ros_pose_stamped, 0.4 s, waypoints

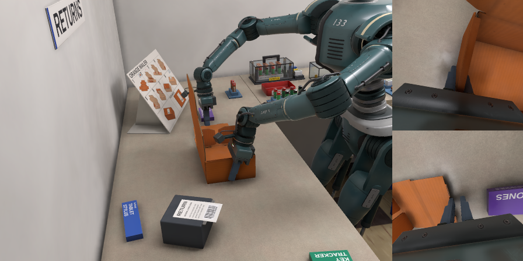R 521 -262 20, 1 15 -99, 3 -99 -15, 14. L 499 169 19, 31 0 -95, 1 -100 0, 9. Base. Camera 675 1203 681, -6 -90 -43, -99 11 -8
right_pose: {position: {x: 0.5207, y: -0.2619, z: 0.0195}, orientation: {x: -0.997, y: -0.015, z: -0.004, w: 0.078}}
right_gripper: {position: 0.0143}
left_pose: {position: {x: 0.4992, y: 0.1693, z: 0.0191}, orientation: {x: 0.988, y: 0.008, z: 0.155, w: 0.000}}
left_gripper: {position: 0.0091}
base: {forward: 0.0000, left: 0.0000, turn_left: 0.000}

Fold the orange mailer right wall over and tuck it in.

right_pose: {position: {x: 0.5203, y: -0.2440, z: 0.0380}, orientation: {x: -0.972, y: -0.018, z: -0.002, w: 0.236}}
right_gripper: {position: 0.0156}
left_pose: {position: {x: 0.5003, y: 0.1692, z: 0.0091}, orientation: {x: 0.985, y: 0.006, z: 0.172, w: 0.006}}
left_gripper: {position: 0.0068}
base: {forward: 0.0000, left: -0.0001, turn_left: 0.000}
